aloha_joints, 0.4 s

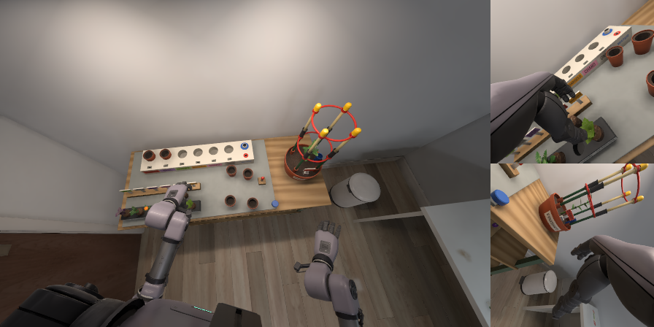R joints -43 22 133 150 47 -160, 280 -315 171, 24 -51 -83, 97 11 21, 96, tips 15 -12 123, 26 105 124, 5 106 125, -16 106 122, -40 102 103. L joints -31 5 126 -8 -60 20, 308 311 161, 0 0 -100, -97 -25 0, 67, tips 15 -6 125, 24 -88 125, 5 -88 126, -14 -88 122, -37 -88 109. Torso joints 674. Base. Camera 217 13 923, 38 9 -92, 23 -97 0
[-0.537, 0.090, 2.195, -0.134, -1.042, 0.355, 0.69, 0.015, -0.006, 0.125, 0.024, -0.088, 0.125, 0.005, -0.088, 0.126, -0.014, -0.088, 0.122, -0.037, -0.088, 0.109, -0.747, 0.379, 2.321, 2.618, 0.823, -2.795, 1.00, 0.015, -0.012, 0.123, 0.026, 0.105, 0.124, 0.005, 0.106, 0.125, -0.016, 0.106, 0.122, -0.040, 0.102, 0.103, 0.674, 0.000, 0.000, 0.000]

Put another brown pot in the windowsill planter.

[-0.546, 0.053, 2.200, -0.156, -1.036, 0.338, 0.69, 0.015, -0.006, 0.125, 0.024, -0.087, 0.125, 0.005, -0.087, 0.126, -0.014, -0.088, 0.122, -0.036, -0.088, 0.109, -0.747, 0.381, 2.321, 2.619, 0.823, -2.793, 1.00, 0.015, -0.012, 0.123, 0.026, 0.105, 0.124, 0.005, 0.106, 0.125, -0.016, 0.106, 0.122, -0.040, 0.102, 0.103, 0.674, 0.000, 0.000, 0.000]
